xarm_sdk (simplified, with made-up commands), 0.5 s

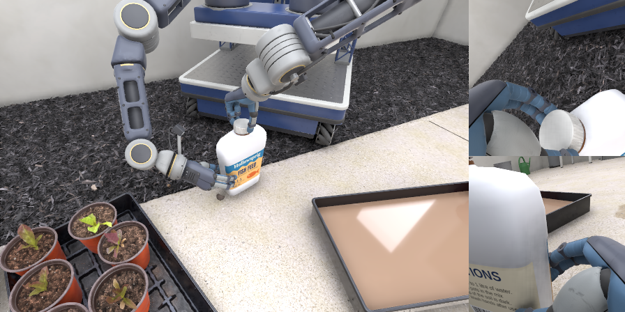R 610 25 80, -74 45 -50, 51 86 1, 42, tips 12 11 104, 20 66 105, 5 65 105, -8 35 47. L 565 53 219, 1 0 -100, 45 89 0, 37, tips 13 -14 105, 20 -64 105, 6 -63 105, -9 -36 47. Camera 1054 223 545, -72 -28 -64, -36 93 0
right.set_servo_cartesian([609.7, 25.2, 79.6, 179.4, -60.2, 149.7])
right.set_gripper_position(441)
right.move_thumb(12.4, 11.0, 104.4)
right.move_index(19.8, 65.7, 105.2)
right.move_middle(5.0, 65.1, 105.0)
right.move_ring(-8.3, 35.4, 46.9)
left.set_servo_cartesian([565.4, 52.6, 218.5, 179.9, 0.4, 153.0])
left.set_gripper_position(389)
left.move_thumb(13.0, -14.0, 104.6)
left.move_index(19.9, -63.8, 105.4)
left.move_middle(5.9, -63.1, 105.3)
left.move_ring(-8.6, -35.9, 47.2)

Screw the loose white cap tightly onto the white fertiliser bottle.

right.set_servo_cartesian([609.9, 25.1, 79.8, 179.4, -60.3, 149.8])
right.set_gripper_position(284)
right.move_thumb(13.1, 33.3, 100.3)
right.move_index(19.0, 54.6, 103.5)
right.move_middle(4.7, 54.9, 102.2)
right.move_ring(-8.3, 35.0, 47.6)
left.set_servo_cartesian([566.5, 53.2, 218.0, 179.9, 0.0, 111.4])
left.set_gripper_position(232)
left.move_thumb(13.0, -36.0, 99.6)
left.move_index(19.1, -52.6, 103.3)
left.move_middle(5.4, -52.4, 102.0)
left.move_ring(-8.6, -35.9, 47.1)
